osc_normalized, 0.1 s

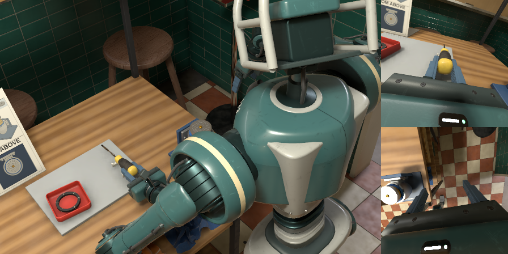R 448 -300 190, 28 3 -96, 8 -100 0, 86. L 511 142 51, 99 -2 -11, -2 -100 0, 29. Base. Camera -403 612 1172, 57 -45 -69, -66 -75 -5

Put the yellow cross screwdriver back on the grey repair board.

[0.000, 0.000, 0.000, 0.000, 0.000, 0.000, -0.56, -0.002, 0.001, -0.019, 0.000, 0.000, 0.000, 1.00, 0.000, 0.000, 0.000]
